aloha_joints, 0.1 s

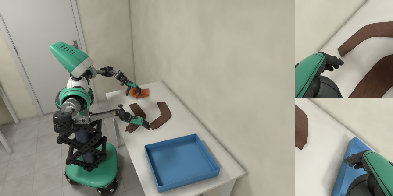R joints 31 108 -30 128 74 -38 38, 456 -357 175, 10 -1 -100, 99 9 10, 96, tips 15 -12 123, 21 106 124, 4 106 125, -13 107 122, -28 104 102. L joints 69 43 -60 127 43 -98 68, 460 92 170, 0 0 -100, -100 0 0, 96, tips 15 12 123, 21 -106 124, 4 -106 125, -13 -107 122, -28 -104 102. Torso joints 239. Base. Camera 375 -1350 1123, 12 81 -57, 99 -16 -3
[1.212, 0.759, -1.053, 2.224, 0.750, -1.707, 1.188, 1.00, 0.015, 0.012, 0.123, 0.021, -0.106, 0.124, 0.004, -0.106, 0.125, -0.013, -0.107, 0.122, -0.028, -0.104, 0.102, 0.537, 1.894, -0.530, 2.229, 1.290, -0.666, 0.656, 1.00, 0.015, -0.012, 0.123, 0.021, 0.106, 0.124, 0.004, 0.106, 0.125, -0.013, 0.107, 0.122, -0.028, 0.104, 0.102, 0.239, 0.000, 0.000, 0.000]

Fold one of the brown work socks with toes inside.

[1.212, 0.758, -1.053, 2.223, 0.751, -1.707, 1.187, 1.00, 0.015, 0.012, 0.123, 0.021, -0.106, 0.124, 0.004, -0.106, 0.125, -0.013, -0.107, 0.122, -0.028, -0.104, 0.102, 0.601, 1.686, -0.529, 2.137, 1.242, -0.786, 0.539, 1.00, 0.015, -0.012, 0.123, 0.021, 0.106, 0.124, 0.004, 0.106, 0.125, -0.013, 0.107, 0.122, -0.028, 0.104, 0.102, 0.239, 0.000, 0.000, 0.000]
